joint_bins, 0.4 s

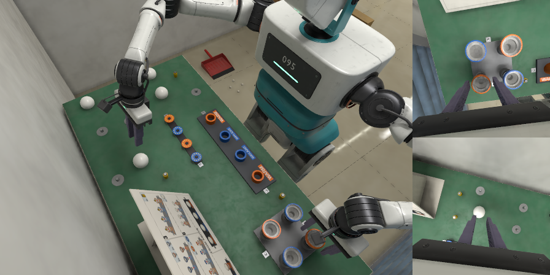R joints 104 29 -105 79 -84 77 -136, 588 -160 146, 20 2 -98, 10 -99 0, 30. L joints 39 98 -48 133 -91 80 -143, 289 387 77, 0 0 -100, 0 -100 0, 68. Torso joints 354. Base. Camera 639 329 848, -30 -44 -85, -84 54 1

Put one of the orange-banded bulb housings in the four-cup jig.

128 128 128 128 128 128 128 61 128 130 127 128 128 126 127 56 128 128 128 128
